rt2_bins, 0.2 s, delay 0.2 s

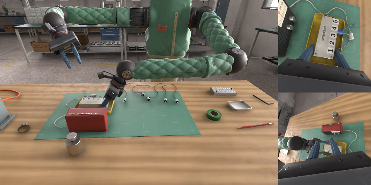R 808 -378 1059, 49 56 -67, 47 -81 -34, 34. L 776 -286 850, 8 -57 -82, -99 -15 0, 68. Camera 1365 -9 1276, -85 -15 -51, -17 99 0

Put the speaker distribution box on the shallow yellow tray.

0 128 128 128 128 128 128 177 128 128 128 128 127 128 191
